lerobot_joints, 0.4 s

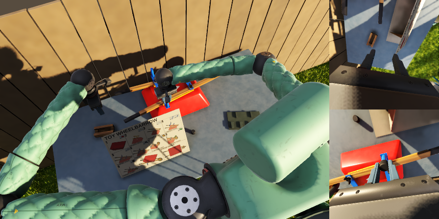R joints 66 19 -82 104 -113 95 81, 664 109 211, 0 0 -100, -3 100 0, 23. L joints 93 76 -91 120 91 -91 -44, 631 441 403, 0 0 -100, -100 -2 0, 50. Torso joints 793. Base. Camera -5 283 1303, 49 -11 -87, -35 -93 -8
{"right_j1.pos": 66.1, "right_j2.pos": 19.0, "right_j3.pos": -82.0, "right_j4.pos": 103.8, "right_j5.pos": -112.7, "right_j6.pos": 94.8, "right_j7.pos": 80.5, "right_grip.pos": 21, "left_j1.pos": 92.9, "left_j2.pos": 76.1, "left_j3.pos": -91.4, "left_j4.pos": 120.5, "left_j5.pos": 90.9, "left_j6.pos": -90.6, "left_j7.pos": -44.3, "left_grip.pos": 45, "t1.pos": 793.2, "forward.pos": 0.0, "left.pos": 0.0, "turn_left.pos": 0.0}

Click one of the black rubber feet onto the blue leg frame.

{"right_j1.pos": 66.3, "right_j2.pos": 18.9, "right_j3.pos": -81.8, "right_j4.pos": 103.7, "right_j5.pos": -112.4, "right_j6.pos": 95.0, "right_j7.pos": 80.5, "right_grip.pos": 42, "left_j1.pos": 92.8, "left_j2.pos": 76.1, "left_j3.pos": -91.5, "left_j4.pos": 120.4, "left_j5.pos": 90.9, "left_j6.pos": -90.6, "left_j7.pos": -44.3, "left_grip.pos": 45, "t1.pos": 793.5, "forward.pos": -0.1, "left.pos": 0.0, "turn_left.pos": 0.0}
